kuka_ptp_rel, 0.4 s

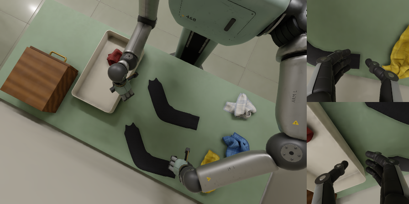R joints -8 7 -8 125 15 -107 -72, 423 -231 888, 16 0 -99, 39 92 6, 43, tips 0 -34 145, 23 27 147, 0 27 147, -23 27 147. L joints 88 23 -119 68 -60 9 59, 620 203 874, 1 -2 -100, -19 98 -2, 36, tips 0 28 145, 23 -26 146, 0 -26 147, -23 -26 147. Torso joints 825. Base. Camera 508 -5 1783, -12 -6 -99, -46 89 0

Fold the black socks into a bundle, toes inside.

R: PTP_REL {A1 9.57, A2 -0.15, A3 -6.24, A4 -9.32, A5 -0.03, A6 -1.76, A7 10.67}
R: GRIP(35.1)
R: SET_thumb({thumb_x 0.0, thumb_y 9.4, thumb_z -0.7})
R: SET_index({index_x 0.0, index_y -2.8, index_z -0.5})
R: SET_middle({middle_x 0.0, middle_y -2.4, middle_z -0.5})
R: SET_ring({ring_x 0.0, ring_y -2.6, ring_z -0.5})
L: PTP_REL {A1 -1.04, A2 -3.23, A3 -0.53, A4 -6.45, A5 0.11, A6 2.48, A7 -2.25}
L: GRIP(36.7)
